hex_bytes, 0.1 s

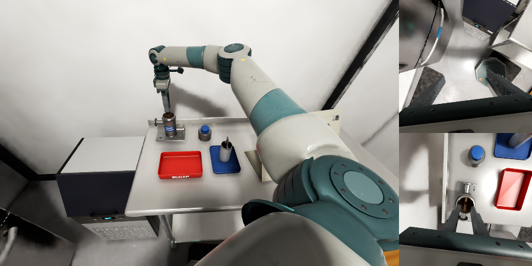R -164 466 703, 0 100 0, 2 0 -100, 32. L -473 340 -68, -4 100 3, 79 2 62, 128. Base. Head -40 44. Camera 1595, 1 68 74, 100 -2 0

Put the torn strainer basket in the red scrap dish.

7FF80084C800800800C04800800800800800800000800800800800800
